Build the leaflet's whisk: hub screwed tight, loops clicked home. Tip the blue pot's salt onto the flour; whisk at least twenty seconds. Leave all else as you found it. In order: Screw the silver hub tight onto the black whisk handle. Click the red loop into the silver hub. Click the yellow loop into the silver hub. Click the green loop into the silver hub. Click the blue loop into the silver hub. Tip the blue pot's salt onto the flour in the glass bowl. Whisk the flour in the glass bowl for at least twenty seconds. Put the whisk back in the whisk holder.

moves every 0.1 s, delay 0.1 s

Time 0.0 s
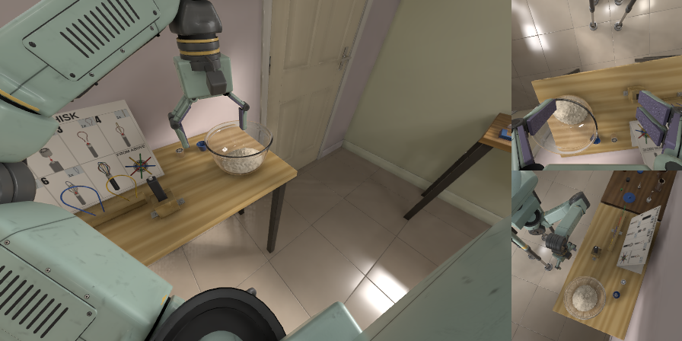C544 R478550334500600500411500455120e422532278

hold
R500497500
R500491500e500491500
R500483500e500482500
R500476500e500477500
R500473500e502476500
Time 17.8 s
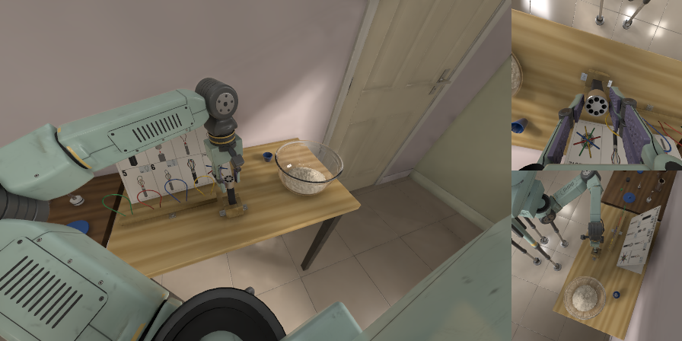C544 R480594341500600500430500429041e416543279

R500500500500444500500e499499498
R500500500501443500500e499502500
R500500500500444500500e499502500
R500500500500445500500e500499499
R500500500500445500500e499502500
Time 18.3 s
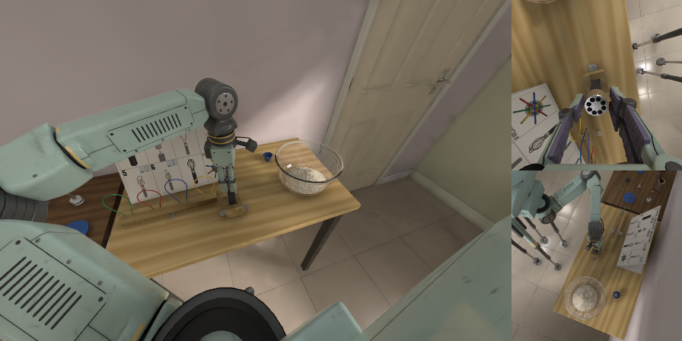C544 R480594341500600500525500403041e416543279

R500500500500443500500e500500500
R500500500500445500500e500501501
R500500500500444500500e499502501
R500500500500444500500e500500500
R500500500500444500500e500502501
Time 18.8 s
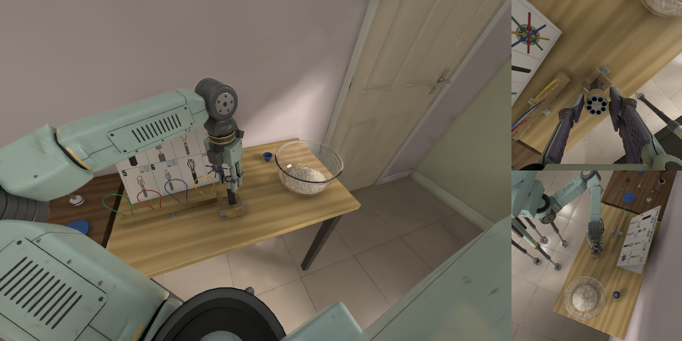C544 R480594341500600500596500472041e416544279

R500500500500444500500e501496498
R500500500500444500500e500498499
R500500500500446500500e501497499
R500500500500452500500e499504502
R499500500500463500460
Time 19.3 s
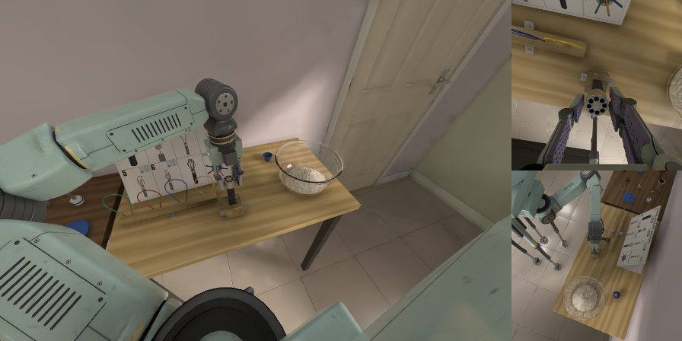C544 R480594341500600500577500564041e416544279

R500500500500480500500e501499500
R500500500
R500500500500499500500
hold
hold
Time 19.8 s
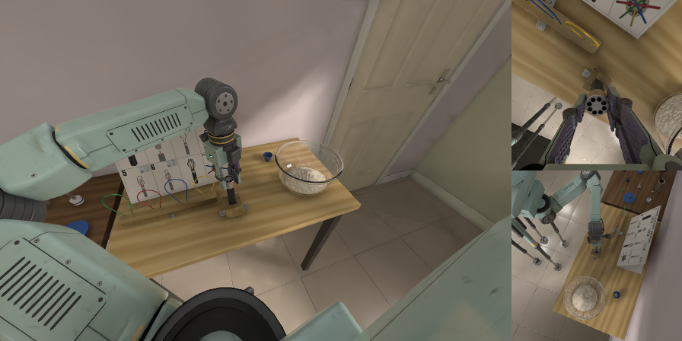C544 R480594341500600500564500577032e416543278

hold
hold
R500500500500514500500
R500500500500529500500
R500500500500543500500
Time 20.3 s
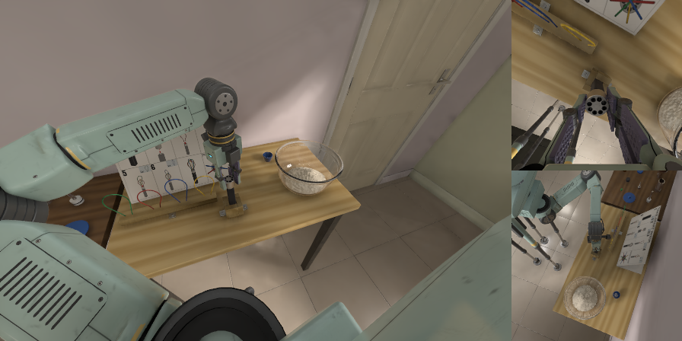C544 R480594341500600500578500562032e415546280

R500500500500551500500
R500500500500555500500e498515508
R500500500500556500500e499508504
R500500500500556500500e500498499
R500500500500556500500e500502501
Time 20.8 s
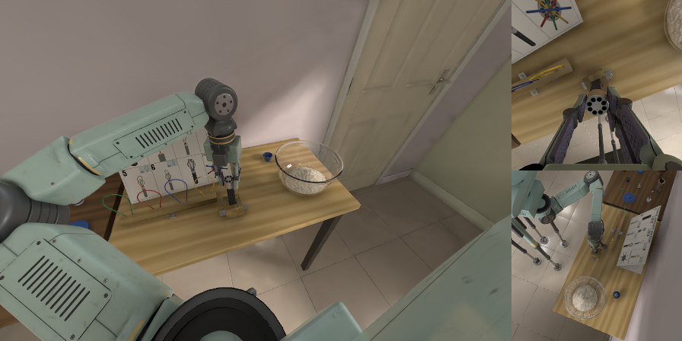C544 R480594341500600500595500469032e414552282

R500500500500556500500e500500499
R500500500500555500500e500504502
R500500500500557500500e500500500
R500500500500557500500e500499500
R500500500500557500500e500497498
